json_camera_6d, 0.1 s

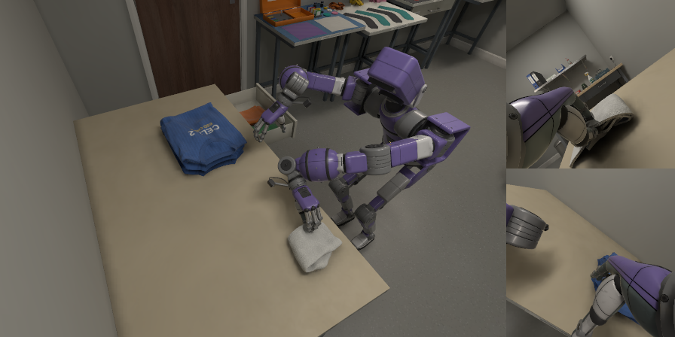R 75 -138 1181, -2 69 73, -88 34 -34, 96, tips 15 -12 123, 21 102 125, 4 106 125, -12 107 121. L 191 201 996, 21 95 24, -33 -17 93, 1, tips 16 -40 123, 21 -56 126, 4 -55 125, -13 -50 122. Base. Camera 1697, 2 -69 -73
{"right": {"position": [0.075, -0.138, 1.181], "rotation": [0.478, 0.644, -0.597, -0.878, 0.337, -0.340], "gripper": 0.096, "thumb": [0.015, -0.012, 0.123], "index": [0.021, 0.102, 0.125], "middle": [0.004, 0.106, 0.125], "ring": [-0.012, 0.107, 0.121]}, "left": {"position": [0.191, 0.201, 0.996], "rotation": [-0.921, 0.275, -0.275, -0.327, -0.166, 0.930], "gripper": 0.001, "thumb": [0.016, -0.040, 0.123], "index": [0.021, -0.056, 0.126], "middle": [0.004, -0.055, 0.125], "ring": [-0.013, -0.050, 0.122]}, "base": [0.000, 0.000, 0.000]}

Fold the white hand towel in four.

{"right": {"position": [0.075, -0.138, 1.181], "rotation": [0.478, 0.644, -0.597, -0.878, 0.337, -0.340], "gripper": 0.096, "thumb": [0.015, -0.012, 0.123], "index": [0.021, 0.106, 0.124], "middle": [0.004, 0.107, 0.125], "ring": [-0.012, 0.106, 0.122]}, "left": {"position": [0.193, 0.187, 0.978], "rotation": [-0.948, 0.222, -0.226, -0.273, -0.209, 0.939], "gripper": 0.000, "thumb": [0.018, -0.057, 0.116], "index": [0.020, -0.044, 0.120], "middle": [0.004, -0.050, 0.123], "ring": [-0.013, -0.050, 0.122]}, "base": [0.000, 0.000, 0.000]}
